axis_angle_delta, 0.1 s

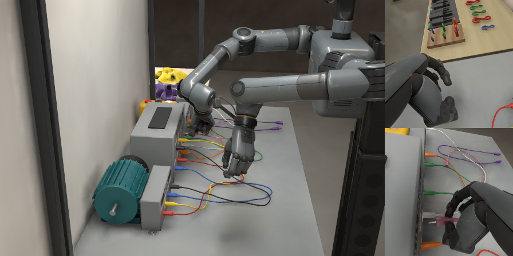R 547 17 101, 38 3 -92, -44 -87 -21, 0, tips 15 34 108, 25 55 109, 6 45 63, -14 43 56. L 410 471 202, 37 -5 -93, 29 -94 17, 10, tips 17 -28 108, 26 -65 109, 6 -44 75, -13 -41 67. Base. Camera 388 1640 847, 9 -91 -40, -99 -11 1

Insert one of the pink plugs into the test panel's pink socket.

right position: 0.7 -0.1 0.0; rotation: 0.00 -0.12 -0.99 2.0; thumb: 0.5 1.2 -0.6; index: -0.1 -1.2 -0.7; middle: 0.0 0.0 0.0; ring: 0.0 0.0 0.0
left position: 0.0 0.0 0.0; gripper: 1.0; thumb: 0.0 0.0 0.0; index: 0.0 0.0 0.0; middle: 0.0 0.0 0.0; ring: 0.0 0.0 0.0
base: 0.0 0.0 0.0
